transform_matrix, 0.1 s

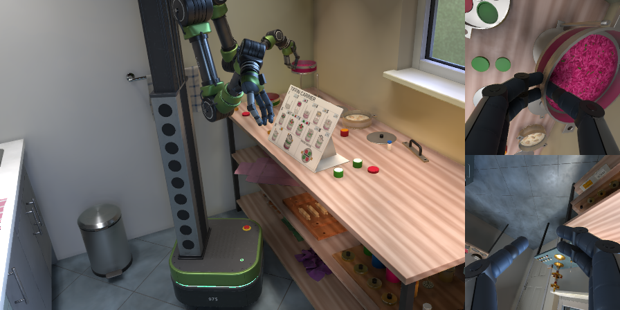R 351 -620 1234, 28 -42 -87, 36 88 -31, 36, tips 0 -27 145, 12 26 147, -12 26 147. L 438 670 1020, 22 17 -96, 74 61 28, 0, tips 0 7 144, 12 -6 146, -12 -7 146. Base. Camera 461 -1870 1762, -15 88 -45, 99 12 -9
right matrix: -0.892 0.356 0.277 0.351 0.222 0.881 -0.417 -0.620 -0.393 -0.311 -0.866 1.234; gripper: 0.036; thumb: 0.000 -0.027 0.145; index: 0.012 0.026 0.147; middle: -0.012 0.026 0.147
left matrix: -0.634 0.741 0.220 0.438 0.773 0.611 0.169 0.670 -0.009 0.277 -0.961 1.020; gripper: 0.000; thumb: 0.000 0.007 0.144; index: 0.012 -0.006 0.146; middle: -0.012 -0.007 0.146
base: 0.000 0.000 0.000

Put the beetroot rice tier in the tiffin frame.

right matrix: -0.893 0.356 0.277 0.351 0.223 0.882 -0.416 -0.620 -0.392 -0.309 -0.866 1.234; thumb: 0.000 -0.027 0.146
left matrix: -0.670 0.709 0.220 0.471 0.742 0.641 0.195 0.710 -0.003 0.294 -0.956 1.027; thumb: 0.000 -0.030 0.114; index: 0.012 0.024 0.126; middle: -0.012 0.024 0.126
